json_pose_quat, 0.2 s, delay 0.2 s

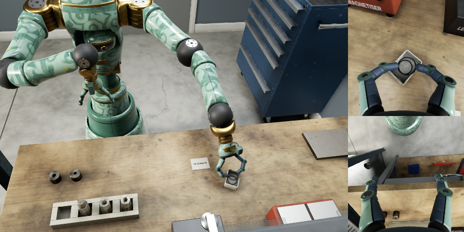R 357 6 969, 0 0 -100, 0 100 0, 83, tips 0 -50 96, 0 49 97. L 647 378 928, 71 15 -68, 20 -98 0, 23, tips 0 19 84, 0 -15 85. Camera 987 134 1585, -66 13 -74, 15 99 4
{"right": {"position": [0.357, 0.006, 0.969], "rotation": [0.001, 0.000, -1.000, 0.001], "gripper": 0.083, "thumb": [0.000, -0.050, 0.096], "index": [0.000, 0.049, 0.097]}, "left": {"position": [0.647, 0.378, 0.928], "rotation": [0.043, -0.913, -0.093, -0.395], "gripper": 0.023, "thumb": [0.000, 0.019, 0.084], "index": [0.000, -0.015, 0.085]}}

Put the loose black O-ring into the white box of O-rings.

{"left": {"position": [0.646, 0.380, 0.927], "rotation": [0.047, -0.912, -0.097, -0.397], "gripper": 0.008, "thumb": [0.000, 0.016, 0.083], "index": [0.000, -0.011, 0.083]}}
